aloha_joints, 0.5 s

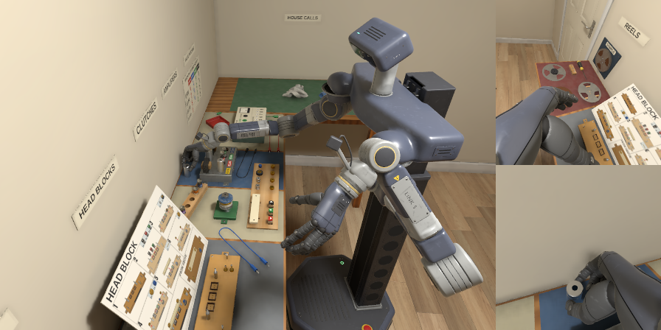R joints 47 51 -65 63 28 -46 70, 687 -341 51, 38 37 -85, 70 -72 0, 17, tips 15 24 124, 16 68 126, 6 44 74, -10 40 66, -21 39 60. L joints 96 84 -35 122 80 -104 110, 376 394 418, 67 -37 -65, -28 -93 23, 96, tips 15 12 123, 21 -106 124, 4 -106 125, -13 -107 122, -28 -104 102. Torso joints 558. Base. Camera 514 922 972, -7 -80 -59, -100 9 -1
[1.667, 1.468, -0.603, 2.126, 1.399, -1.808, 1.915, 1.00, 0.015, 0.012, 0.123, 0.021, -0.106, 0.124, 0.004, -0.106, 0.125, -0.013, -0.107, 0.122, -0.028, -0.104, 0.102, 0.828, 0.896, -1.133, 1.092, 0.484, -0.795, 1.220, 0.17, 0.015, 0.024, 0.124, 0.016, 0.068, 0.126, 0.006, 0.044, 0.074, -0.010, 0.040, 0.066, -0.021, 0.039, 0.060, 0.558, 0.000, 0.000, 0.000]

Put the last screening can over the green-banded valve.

[1.667, 1.468, -0.603, 2.126, 1.399, -1.807, 1.915, 1.00, 0.015, 0.012, 0.123, 0.021, -0.106, 0.124, 0.004, -0.106, 0.125, -0.013, -0.107, 0.122, -0.028, -0.104, 0.102, 0.828, 0.896, -1.133, 1.092, 0.485, -0.795, 1.220, 0.00, 0.016, 0.039, 0.121, 0.018, 0.051, 0.121, 0.006, 0.044, 0.071, -0.010, 0.040, 0.063, -0.021, 0.039, 0.058, 0.557, 0.000, 0.000, 0.000]
